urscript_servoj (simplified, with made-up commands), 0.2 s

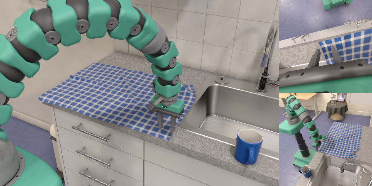R joints 14 16 15 20 -26 16 -19, 548 -277 42, 2 -1 -100, 0 100 -1, 36. Torso joints 437. Camera -257 -625 713, 74 43 -51, 49 -87 -1
servoj([0.2365, 0.2869, 0.2601, 0.3564, -0.4503, 0.2734, -0.3313])
rq_move(172)
set_torso([0.437])

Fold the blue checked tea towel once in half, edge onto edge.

servoj([0.2347, 0.2902, 0.2559, 0.3606, -0.4486, 0.2654, -0.3188])
